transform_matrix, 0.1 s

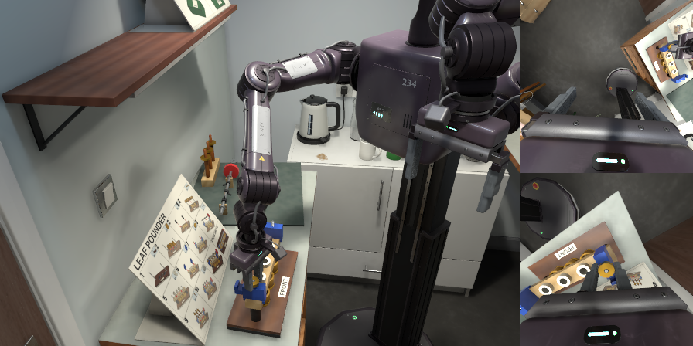R 554 -59 164, 0 -1 -100, 97 25 0, 28. L 432 301 574, 0 0 -100, 0 -100 0, 110. Base. Camera 975 542 930, -52 -68 -52, -78 62 -4
right matrix: -0.254 0.967 0.003 0.554 0.967 0.254 -0.006 -0.059 -0.007 0.001 -1.000 0.164; gripper: 0.028
left matrix: 1.000 0.000 -0.002 0.432 0.000 -1.000 -0.002 0.301 -0.002 0.002 -1.000 0.574; gripper: 0.110
base: 0.000 0.000 0.000

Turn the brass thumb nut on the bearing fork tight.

right matrix: -0.152 0.988 0.006 0.554 0.988 0.152 0.000 -0.060 -0.001 0.006 -1.000 0.165; gripper: 0.022
